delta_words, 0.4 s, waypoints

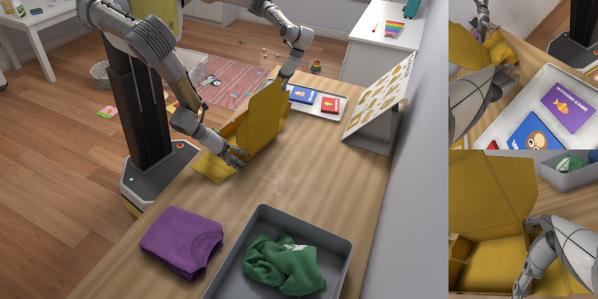R 28 820 906, 50 66 57, 58 23 -78, 104, tips 6 -40 114, 42 129 126, 6 148 124, -12 144 108. L 288 787 1284, 15 98 16, 64 -22 73, 39, tips 30 -105 101, 29 -155 104, 5 -165 110, -19 -156 105. Base. Camera 1633, 0 68 73, 100 0 0

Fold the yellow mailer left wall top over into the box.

R right 1 down 5 near 1 tipnear 1 tipright 1t500504503i500496503 L left 33 up 9 near 28 tipaway 0 open 1t500500500i500500500m501501501r500500500 B500500500
